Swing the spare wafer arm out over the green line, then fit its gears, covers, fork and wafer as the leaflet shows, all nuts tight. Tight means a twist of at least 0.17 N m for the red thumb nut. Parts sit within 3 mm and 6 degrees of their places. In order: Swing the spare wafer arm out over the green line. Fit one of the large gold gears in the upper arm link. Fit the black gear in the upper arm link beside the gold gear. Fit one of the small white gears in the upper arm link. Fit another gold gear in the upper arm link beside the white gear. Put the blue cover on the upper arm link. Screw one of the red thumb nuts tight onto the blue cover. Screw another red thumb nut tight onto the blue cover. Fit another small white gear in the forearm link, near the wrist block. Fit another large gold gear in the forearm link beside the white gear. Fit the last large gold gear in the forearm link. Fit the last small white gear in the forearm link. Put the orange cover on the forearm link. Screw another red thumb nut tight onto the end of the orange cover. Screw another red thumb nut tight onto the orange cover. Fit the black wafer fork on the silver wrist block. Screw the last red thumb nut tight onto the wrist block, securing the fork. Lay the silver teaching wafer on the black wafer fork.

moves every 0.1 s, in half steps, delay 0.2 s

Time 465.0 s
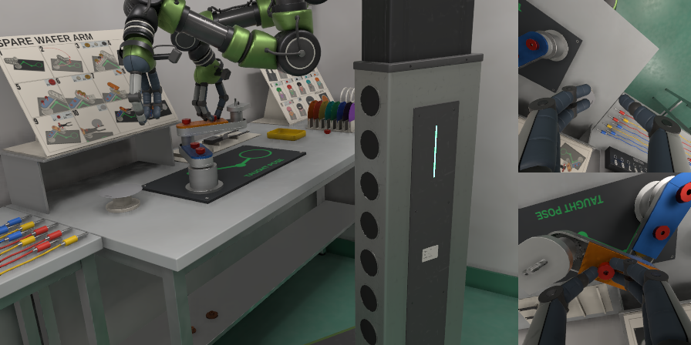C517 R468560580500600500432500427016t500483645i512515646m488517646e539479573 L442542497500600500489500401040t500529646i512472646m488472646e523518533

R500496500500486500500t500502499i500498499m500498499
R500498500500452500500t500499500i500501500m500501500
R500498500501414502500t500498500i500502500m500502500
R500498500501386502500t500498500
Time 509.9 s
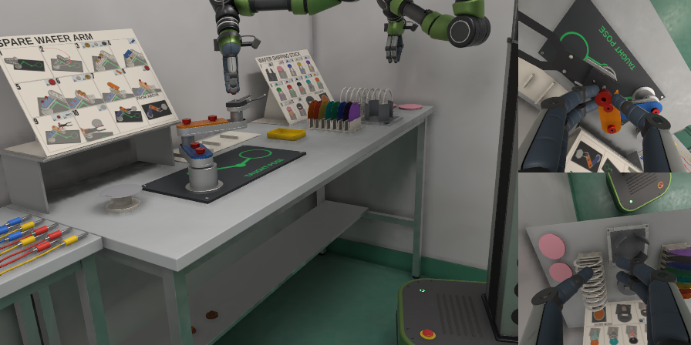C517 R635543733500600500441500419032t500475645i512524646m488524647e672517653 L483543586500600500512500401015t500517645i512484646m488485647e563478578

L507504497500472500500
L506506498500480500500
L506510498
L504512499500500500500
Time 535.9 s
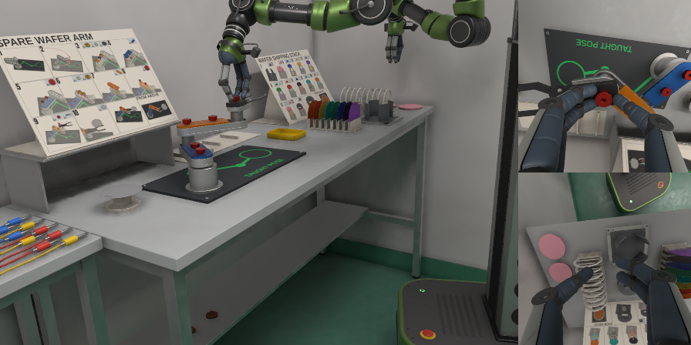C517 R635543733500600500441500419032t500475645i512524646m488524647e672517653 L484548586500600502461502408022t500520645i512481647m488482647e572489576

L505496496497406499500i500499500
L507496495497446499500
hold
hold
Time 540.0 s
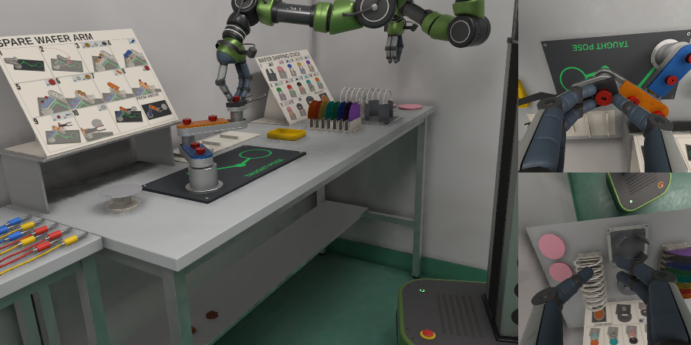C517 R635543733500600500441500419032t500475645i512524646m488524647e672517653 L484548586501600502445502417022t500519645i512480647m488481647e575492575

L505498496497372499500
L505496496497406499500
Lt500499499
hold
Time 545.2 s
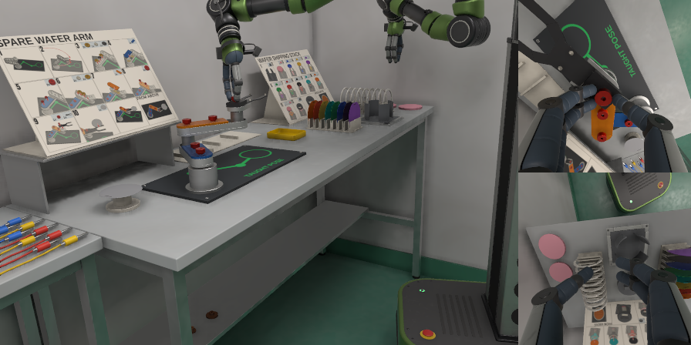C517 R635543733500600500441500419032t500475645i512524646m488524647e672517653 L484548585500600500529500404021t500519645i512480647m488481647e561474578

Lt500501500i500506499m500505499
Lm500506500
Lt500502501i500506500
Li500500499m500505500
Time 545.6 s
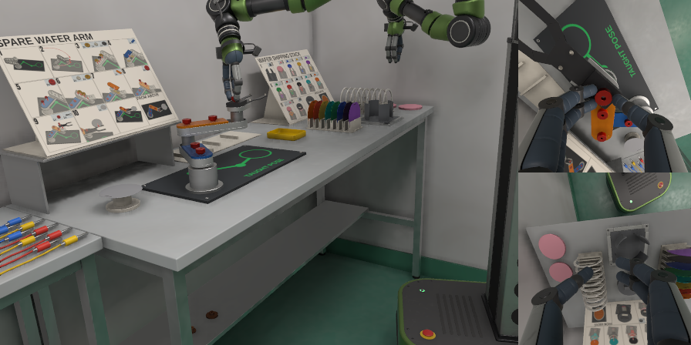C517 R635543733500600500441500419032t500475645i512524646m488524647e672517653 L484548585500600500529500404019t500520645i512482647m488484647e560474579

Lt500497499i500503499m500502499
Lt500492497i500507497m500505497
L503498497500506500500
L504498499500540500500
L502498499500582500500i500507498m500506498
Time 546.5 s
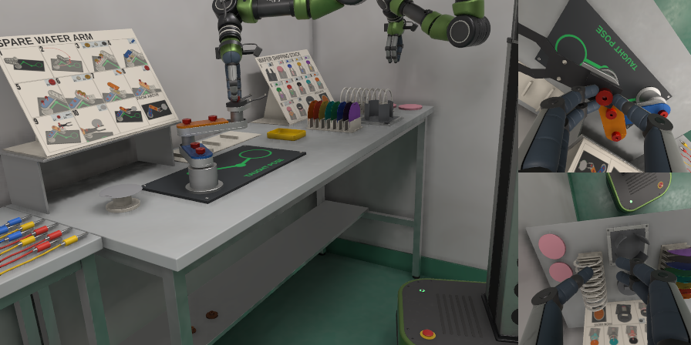C517 R635543733500600500441500419032t500475645i512524646m488524647e672517653 L484548586501600501487501401016t500519644i512484647m488487646e570487577

L501498497499638503500i500510497
L501496497499638503500t500495499i500507498m500504499
L501496497499636503500t500494498i500508497m500505498
L499496498500630504500t500493498i500509497m500506498
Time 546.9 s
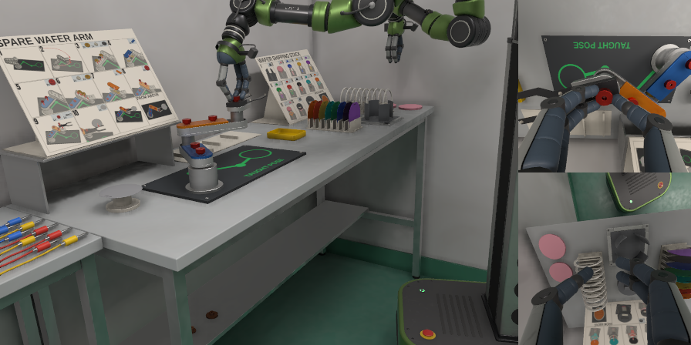C517 R635543733500600500441500419032t500475645i512524646m488524647e672517653 L484548586501600501423502437015t500518645i512484647m488487646e581498572

L499496498500594504500t500491497i500510496m500507497
L499496496501556504500
Lt500492497
Li500511496m500508497
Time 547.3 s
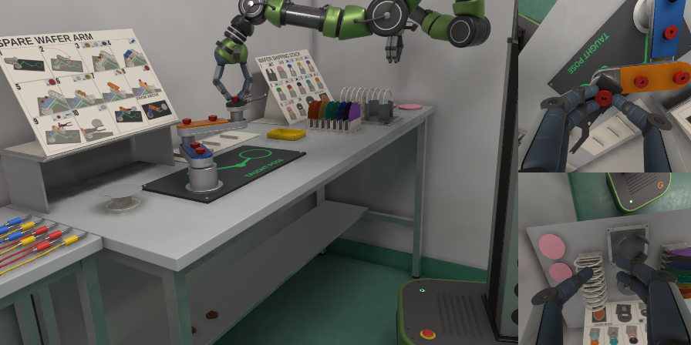C517 R635543733500600500441500419032t500475645i512524646m488524647e672517653 L484548586500600500400500495015t500518645i512483647m488487646e585502568

L499498496500502500500
hold
L499496496500498500500t500495498i500509497m500506498
L499496496500494500500t500498499i500503499m500502499
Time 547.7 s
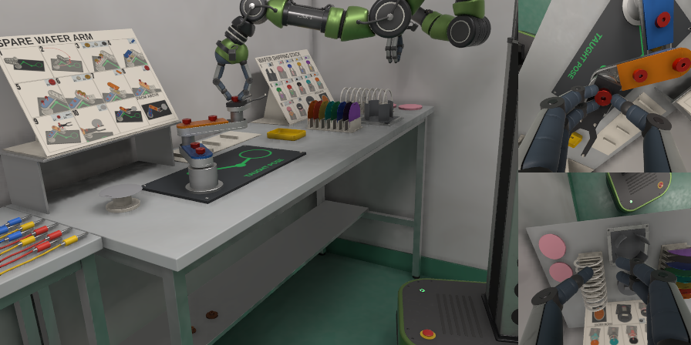C517 R635543733500600500441500419032t500475645i512524646m488524647e672517653 L484548586500600500400500502015t500517644i512483647m488486646e586502567

L500494496500484500500t500501500i500499500m500499500
L500494496500452500500t500502500i500498500m500498500
L503496497499414498500t500502500
L503498497501384497500t500502500
L503498497500370500500t500499500
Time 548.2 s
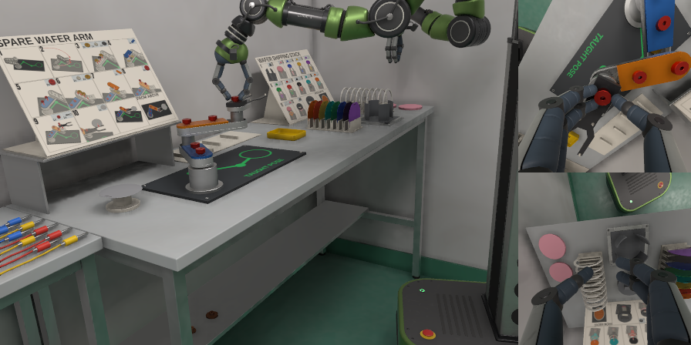C517 R635543733500600500441500419032t500475645i512524646m488524647e672517653 L484548586500600500401500489020t500519645i512481647m488483647e585501569

L501496497499366503500t500499500m500501499
L501496497498366501500
L502496499498364501500
L503496497498364501500
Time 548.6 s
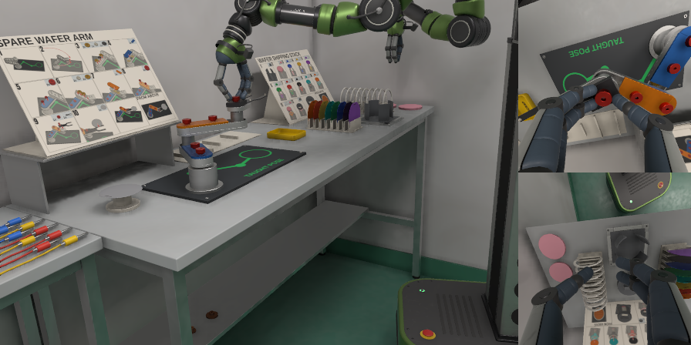C517 R635543733500600500441500419032t500475645i512524646m488524647e672517653 L484548586501600501431501428020t500519645i512481647m488483647e578495574

L503498497497364499500
L506498498497372499500
L505498496497406499500
L507496497497446499500t500498500
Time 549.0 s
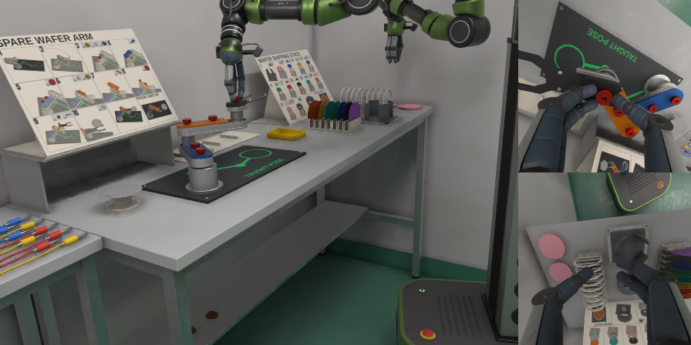C517 R635543733500600500441500419032t500475645i512524646m488524647e672517653 L484548586500600501497501400020t500519645i512481647m488483646e565481578

Lt500498499
L506496498
Lt500498499
hold
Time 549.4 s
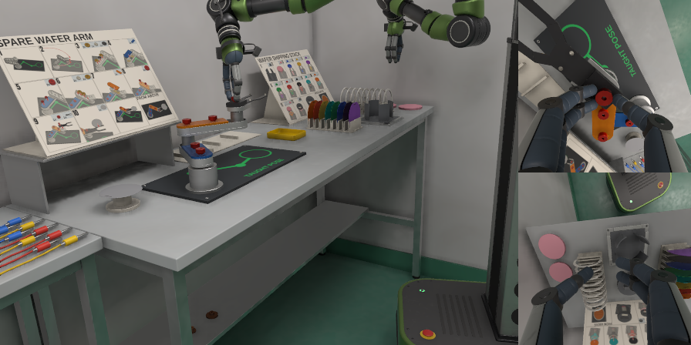C517 R635543733500600500441500419032t500475645i512524646m488524647e672517653 L484548585500600500529500404020t500519645i512481647m488483646e561474579

Lt500502501i500505500m500503501
Lm500504500
Lt500502501i500506500m500505500
Lt500499500i500502499m500502499
Lt500494498i500505498m500504498
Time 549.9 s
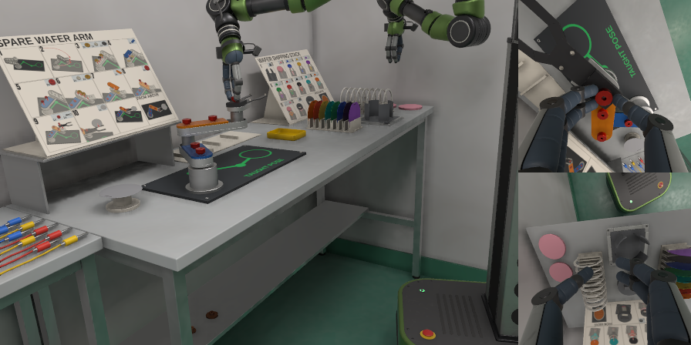C517 R635543733500600500441500419032t500475645i512524646m488524647e672517653 L484548586500600500529500404019t500520645i512483647m488485647e560474579

Lt500490497i500507497m500507497
L503498497500506500500t500490497i500508497
L502498499500542500500i500509497m500508497
L502498499500582500500
L502498499500614500500
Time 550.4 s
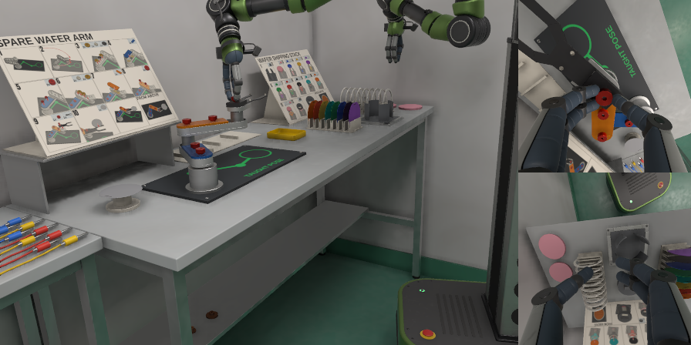C517 R635543733500600500441500419032t500475645i512524646m488524647e672517653 L484548586500600500524500403015t500518645i512484647m488486646e561475579

L501498497499630503500t500491497
L501498497499636503500
L501498497499638503500
L501496497499638503500
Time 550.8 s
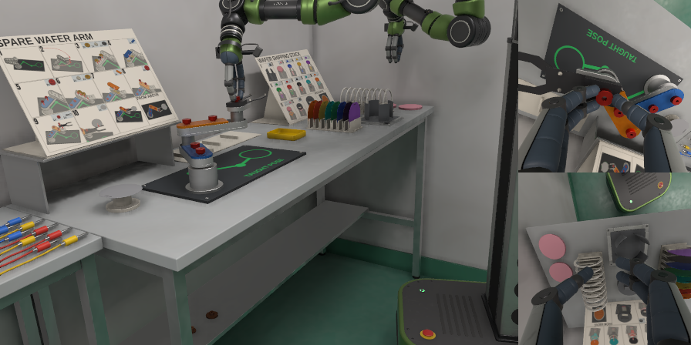C517 R635543733500600500441500419032t500475645i512524646m488524647e672517653 L484548586501600501460501408015t500518645i512485647m488487646e573490576

L501496497499638503500
L501496497499638503500
L501496497499630503500
L499496496500596504500
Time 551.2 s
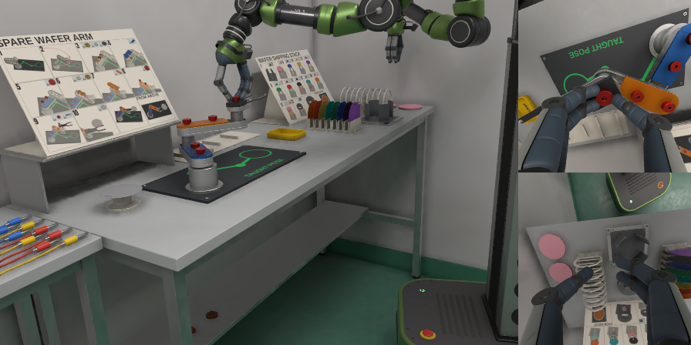C517 R635543733500600500441500419032t500475645i512524646m488524647e672517653 L484548586502600500408502460015t500518645i512485647m488487646e583500571

hold
hold
hold
hold
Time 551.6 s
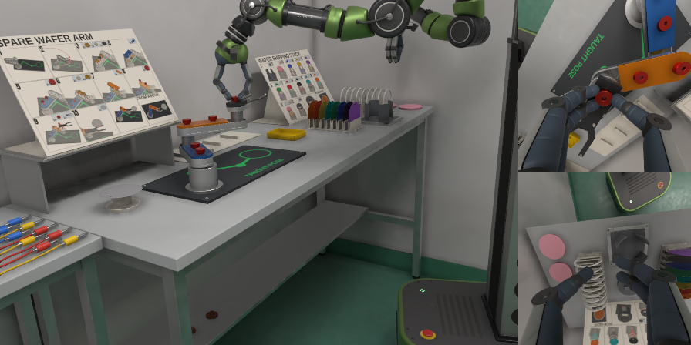C517 R635543733500600500441500419032t500475645i512524646m488524647e672517653 L484548586500600499400500501015t500518645i512484647m488486646e586502568

hold
L499496496502496499500t500494498i500507497m500507498
L499494496502486499500t500498499i500503499m500502499
L500494496500452500500t500501500i500499500m500499500
L500496496500416500500t500503500i500498500m500498500
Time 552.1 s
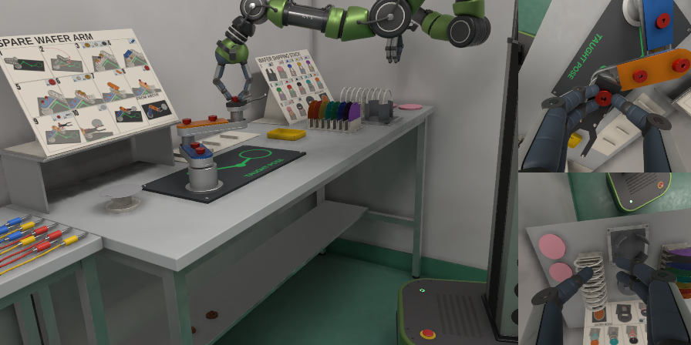C517 R635543733500600500441500419032t500475645i512524646m488524647e672517653 L484548586500600500400500501016t500517645i512484647m488485647e586502567

L501496497500386500500i500498500
L501498497500372500500
L502498499498368501500t500499500m500501499
L501500497498374501500
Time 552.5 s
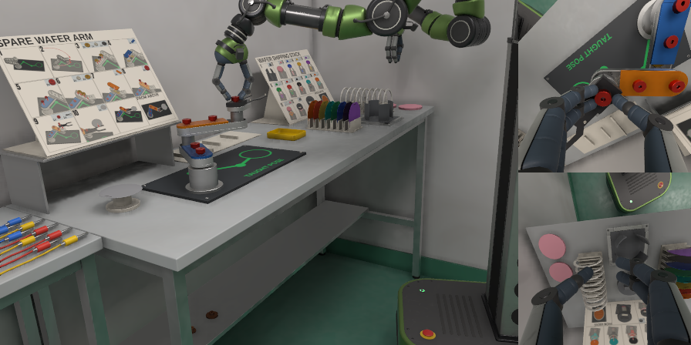C517 R635543733500600500441500419032t500475645i512524646m488524647e672517653 L484548586501600501409501459021t500520645i512482647m488482647e582499571

L501498497496406501500
hold
hold
hold
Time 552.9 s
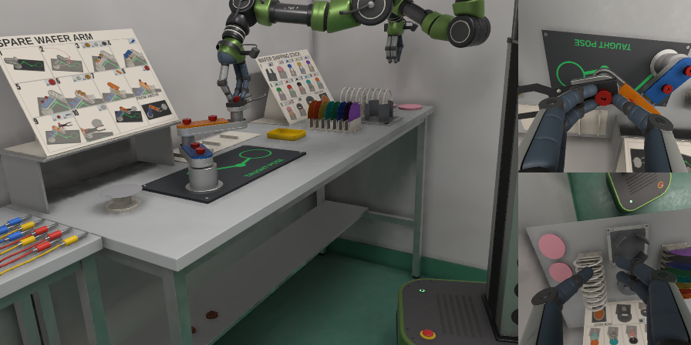C517 R635543733500600500441500419032t500475645i512524646m488524647e672517653 L484548586500600500450500413020t500519645i512481647m488483646e575492575

L504498499500498500500
hold
Lt500498501i500506499m500499500
Lt500497501i500507499
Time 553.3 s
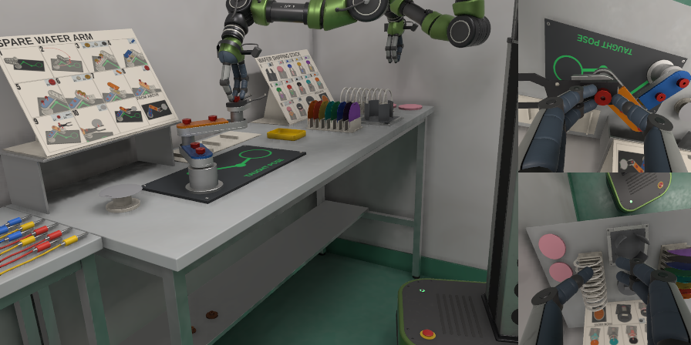C517 R635543733500600500441500419032t500475645i512524646m488524647e672517653 L484548585500600500456500410020t500519645i512481647m488482646e575492576

Lt500496500i500502499
Lt500499499i500503499m500501500
Lt500495498i500506498m500505499
Lt500494497i500508497m500506498
L502498499500506500500t500497498i500505498m500503499
L502498499500542500500t500496498i500506498
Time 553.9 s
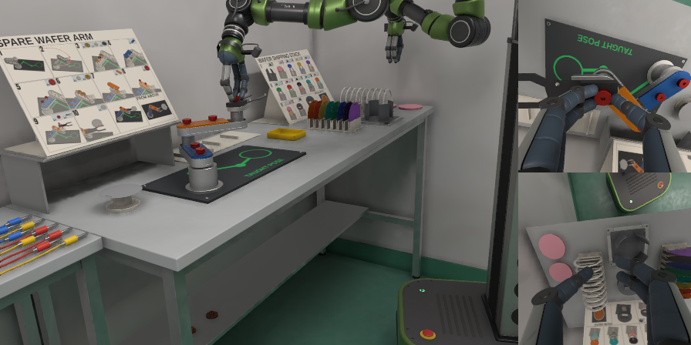C517 R635543733500600500441500419032t500475645i512524646m488524647e672517653 L484548585500600500456500410017t500517645i512483647m488483646e575492576

L502498499502582499500t500494498m500503499
L502498499502614499500i500507498
L502498499501630502500
L502498499501636502500t500493498m500503499
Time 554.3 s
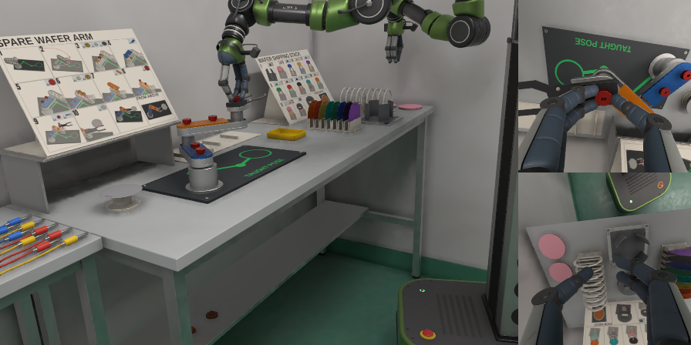C517 R635543733500600500441500419032t500475645i512524646m488524647e672517653 L484548586501600500435501424016t500517645i512483647m488484646e579496573

L502498499500630504500t500492498i500507498m500504499
L500498500500596504500t500491497i500508497m500505499
Lt500490496
hold
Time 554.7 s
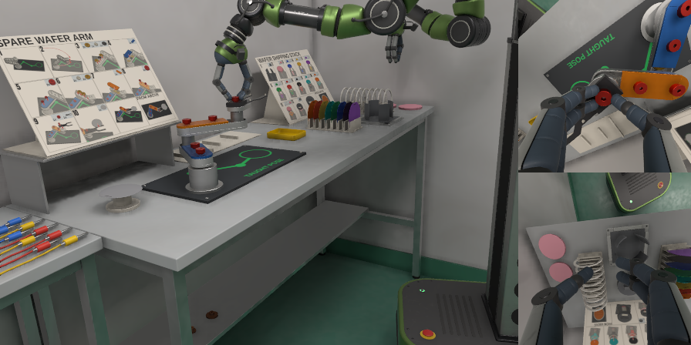C517 R635543733500600500441500419032t500475645i512524646m488524647e672517653 L484548586501600500401501486016t500517645i512484647m488484646e585502568

Lt500491497i500509497m500505498
hold
hold
L502496499500498500500t500494498i500507498m500504499
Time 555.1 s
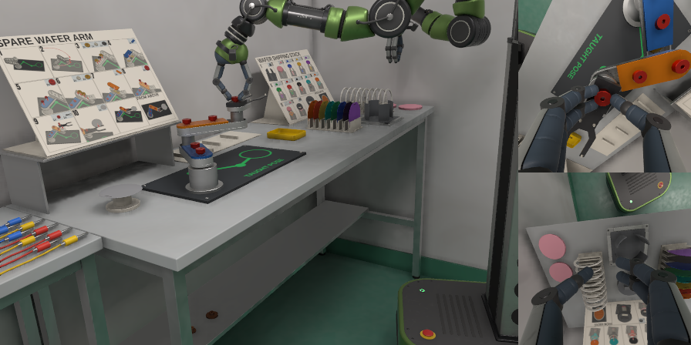C517 R635543733500600500441500419032t500475645i512524646m488524647e672517653 L484548586500600500400500501015t500516644i512483647m488484646e586502567

L503496497500486500500t500498499i500503499m500501499
L503496497499448498500t500501500i500499500m500499500
L503496497502408499500t500502500i500498500m500498500
L503496497500376500500
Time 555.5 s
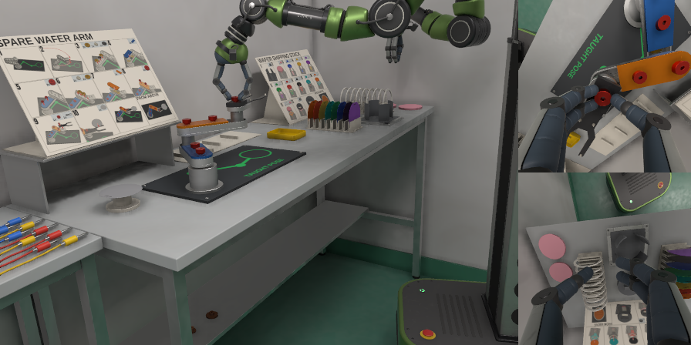C517 R635543733500600500441500419032t500475645i512524646m488524647e672517653 L484548586500600500400500493017t500518645i512483647m488483646e585502568

L503496497498360501500
L501496497498354501500
L499496498496352501500
L502498499496350501500
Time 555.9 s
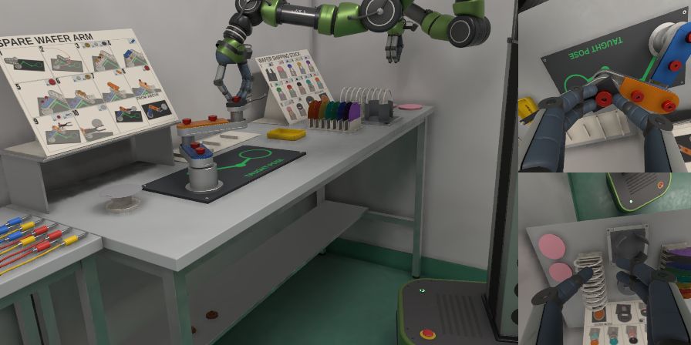C517 R635543733500600500441500419032t500475645i512524646m488524647e672517653 L484548586501600501429502430021t500520645i512481647m488482646e579496573

L501498497496358501500t500499499
L503498497496396501500
Lt500498499
hold
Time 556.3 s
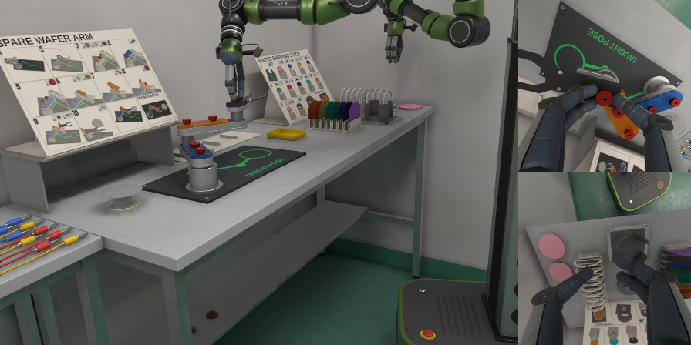C517 R635543733500600500441500419032t500475645i512524646m488524647e672517653 L484548586500600501496501400021t500520644i512481647m488482646e567483578

L504496499500492500500
hold
L504498499t500499500
hold
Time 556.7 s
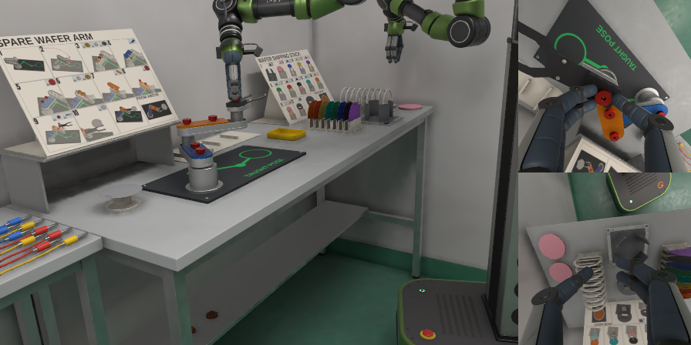C517 R635543733500600500441500419032t500475645i512524646m488524647e672517653 L484548585500600500507500400020t500519644i512481647m488482646e565481578

hold
Lt500503502i500505500m500503501
Li500506500
Lt500503501m500504501
Lt500501500i500500499m500506500
Lt500495498i500505498m500504498
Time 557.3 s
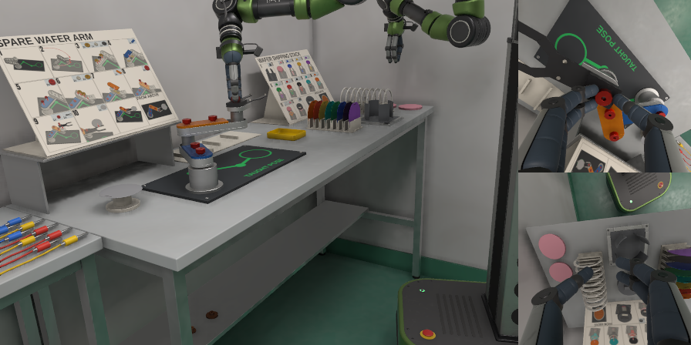C517 R635543733500600500441500419032t500475645i512524646m488524647e672517653 L484548586500600500507500400020t500521646i512484648m488484647e565481578

Lt500485495i500512496m500510496
Lt500478491i500518493m500516493
Lt500480491i500518493m500517493
L503498497500502500500t500486494i500515494m500513494
L501496497500516500500
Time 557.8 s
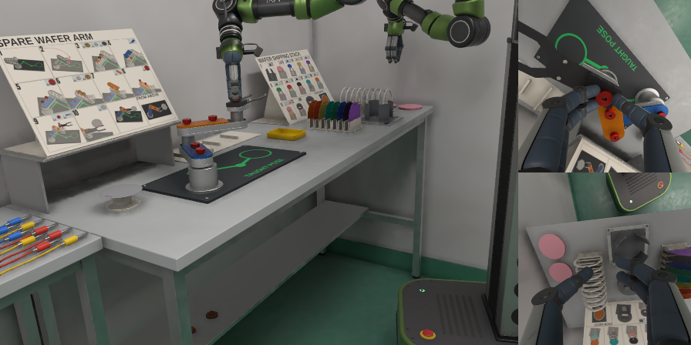C517 R635543733500600500441500419032t500475645i512524646m488524647e672517653 L484548586500600500507500400014t500517644i512485647m488486646e565481578

L501496497500532500500t500485494i500516494m500514494
L501498497500546500500t500482493i500518493m500515494
L501496497500556500500t500480491i500520492m500517493
L501498497500560500500t500479490i500521490
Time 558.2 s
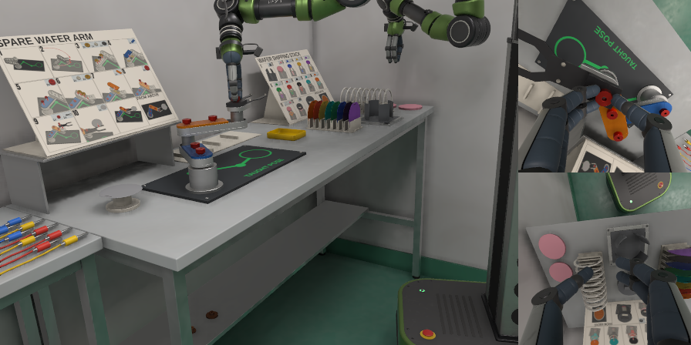C517 R635543733500600500441500419032t500475645i512524646m488524647e672517653 L484548586501600500494500400014t500517644i512485647m488486646e568484578

L501498497500564500500
L501496497499564503500
L501496497499562503500
L501496497499552503500
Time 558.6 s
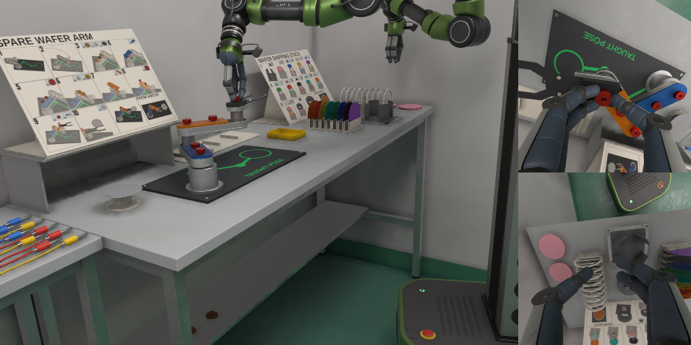C517 R635543733500600500441500419032t500475645i512524646m488524647e672517653 L484548586501600500462501408014t500517644i512485647m488486646e573490576

L501496497500540500500
L501496497500530500500
L501496497500524500500
L501496497501522502500
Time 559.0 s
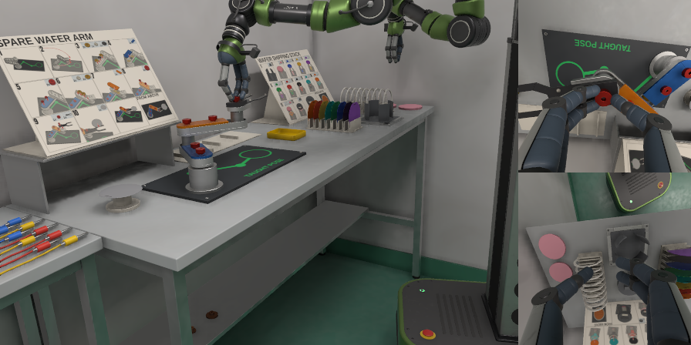C517 R635543733500600500441500419032t500475645i512524646m488524647e672517653 L484548586501600500440501420014t500517644i512485647m488487646e577494575

L503496497501522502500
L503496497501522502500
L502498495500520500500
L502498495500520500500
